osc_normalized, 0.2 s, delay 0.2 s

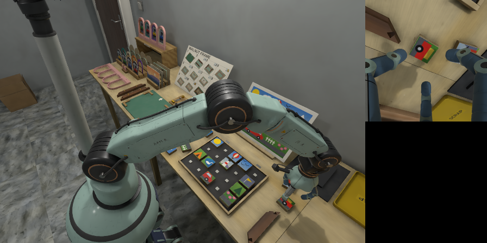R 520 -335 89, 1 0 -100, 100 4 1, 66, tips 0 -41 147, 36 21 147, -36 21 146. Base. Camera 0 -418 805, 36 63 -69, 85 -53 -4

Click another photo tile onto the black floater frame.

[-0.004, -0.008, -0.045, 0.002, -0.001, -0.008, 0.06, 0.000, 0.000, 0.000, 0.000, 0.000, 0.000, 0.000, 0.000, 0.000, 0.000, 0.000, 0.000]
